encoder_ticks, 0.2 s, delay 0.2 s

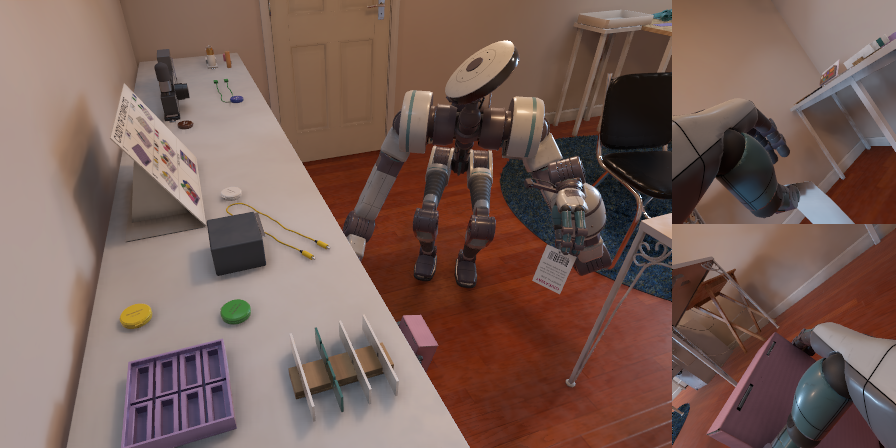R joints 57 22 -17 68 105 -76 -24, 668 -106 184, -53 80 -28, 84 55 -1, 119, tips 26 -24 146, 32 145 144, 7 144 147. L joints 75 31 -4 141 15 -88 26, 772 265 753, 64 3 -77, -77 -3 -64, 43, tips 21 -26 153, 30 -90 154, 6 -90 154. Torso joints 17. Base. Camera 1784 -43 1448, -79 -23 -56, -26 96 -2
2700,2301,1857,2824,3248,1189,1777,119,26,-24,146,32,145,144,7,144,147,2906,2406,2007,3651,2218,1048,2348,43,21,-26,153,30,-90,154,6,-90,154,17,0,0,2048

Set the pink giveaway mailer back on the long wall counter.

2743,2294,1866,2720,3278,1128,1743,119,23,-12,150,30,135,148,5,135,149,2906,2406,2007,3651,2218,1049,2347,44,21,-26,153,30,-89,154,6,-89,154,17,0,0,2048
